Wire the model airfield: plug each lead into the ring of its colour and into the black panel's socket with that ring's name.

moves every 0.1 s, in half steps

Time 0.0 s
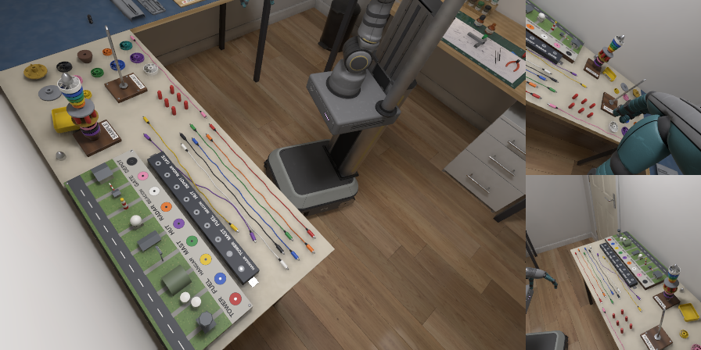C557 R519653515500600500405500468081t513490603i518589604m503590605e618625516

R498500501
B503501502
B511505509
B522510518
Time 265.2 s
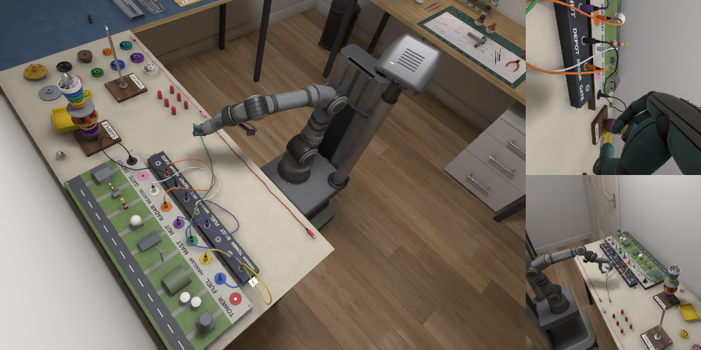C557 R480714430452569554425498434008t514525590i515554591m505537562e588696459

R478572599494524492500
R480584586496522493500
R483590572497520495500
R486582558497516495500
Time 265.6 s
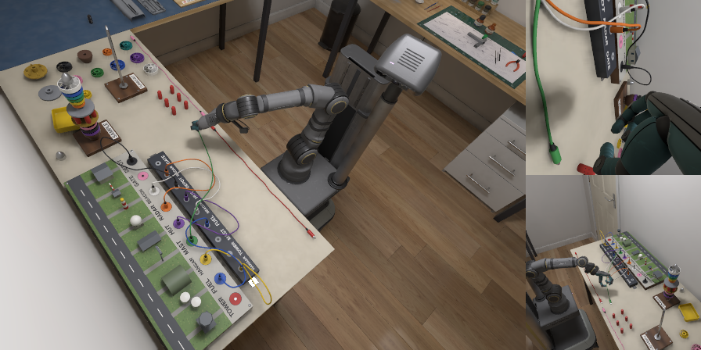C557 R477726444461572557417500444007t514525590i515554591m505537562e590696459

R488568547497512495500
R491542530498508497500
hold
R498506504
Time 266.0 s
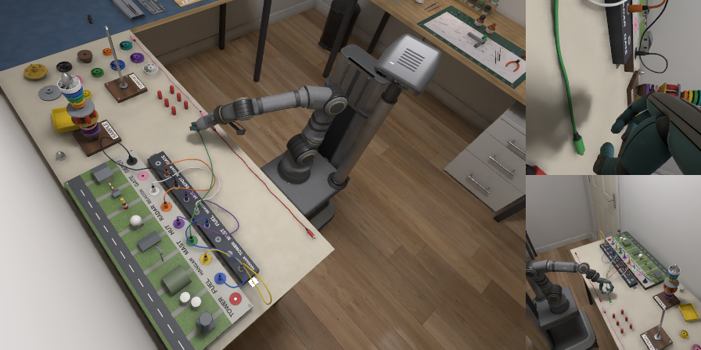C557 R476735451466574558414501449007t514525590i515554591m505537562e589696458

hold
R499500498
R497502499
R493514507
R485528517
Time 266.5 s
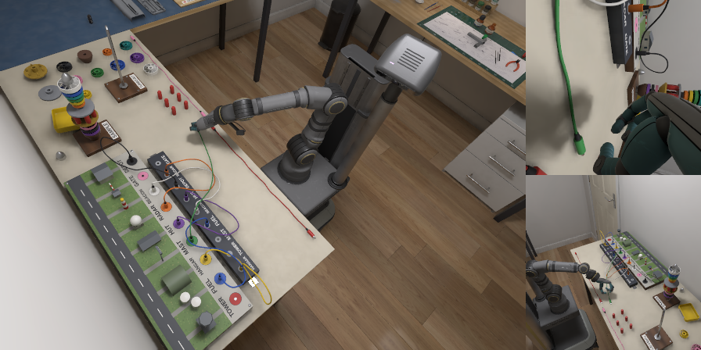C557 R475736451466574558414501449007t514525590i515554591m505537562e589696458

R478540525498498501500
R476544526
R481544522
R487542516500498500500
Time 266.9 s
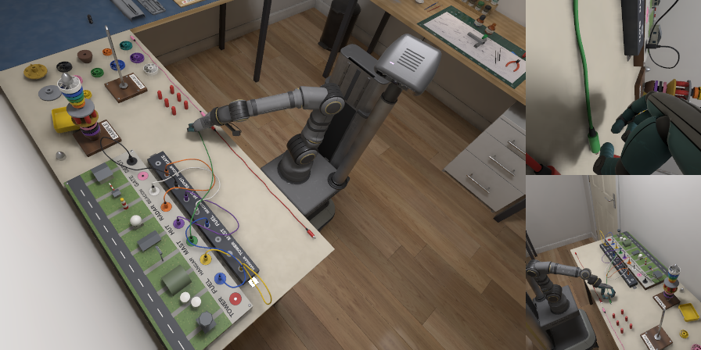C557 R472744455465574557415500448007t514525590i515554591m505537562e586696457

R491534508
R495528503
R497518499
hold
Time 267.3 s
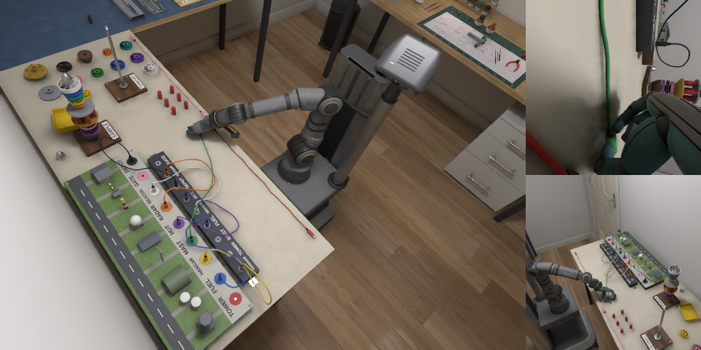C557 R471748456464574557415500447007t514525590i515554591m505537562e584695456

R500506500
Rt501501501i500498501
Rt501504501i500496501
hold
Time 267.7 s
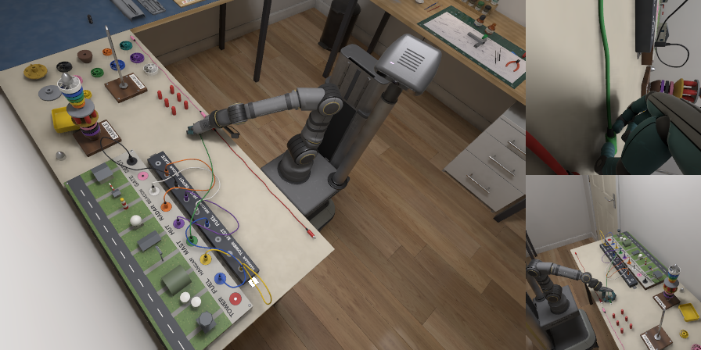C557 R471748456464574557415499447005t514527591i515553592m505537562e585695456

Rt501503500i501495500
Ri501494500
Rt501502500
Rt501498500i501496500
